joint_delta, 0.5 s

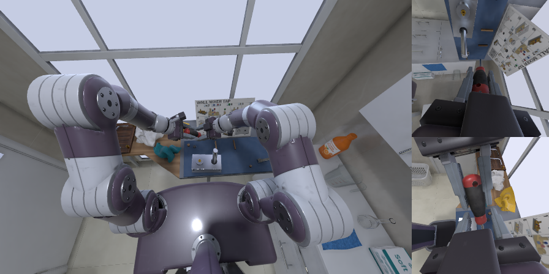R joints -6 -17 74 86 73 46 -150, 398 -2 346, 19 71 -68, 96 0 27, 46. L joints -2 9 21 124 79 42 17, 390 31 372, 20 -66 -73, 97 1 26, 33. Torso joints 932. Base. Camera 11 -6 924, 54 -5 -84, -9 -100 0

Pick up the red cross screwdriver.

R570505399595452535485503 L504474543476479491514490 T502 B500500500
